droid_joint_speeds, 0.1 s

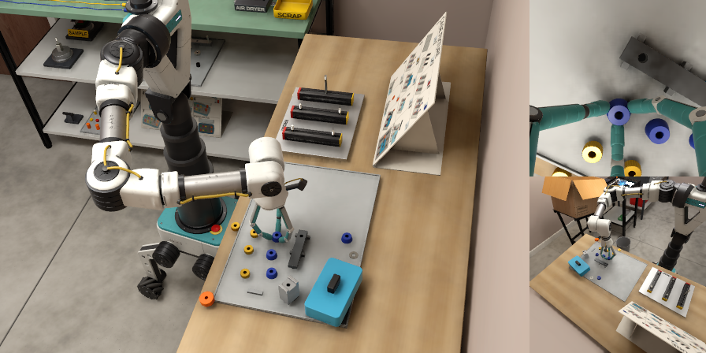R joints 77 67 -80 97 -96 87 -68, 498 -339 27, 0 0 -100, 14 -99 0, 21, tips 0 -16 198, 15 10 199, -14 8 199. Torso joints 357. Base. Camera 1021 -1274 1375, -34 60 -72, 91 40 -9

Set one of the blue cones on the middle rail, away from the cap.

[0.25, -0.09, 0.15, 0.09, 0.14, 0.38, 0.16, 0.97, 0.000, 0.000, 0.000, 0.000, 0.000, 0.000, 0.000, 0.000, 0.000, 0.000, 0.000, 0.000, 0.00]
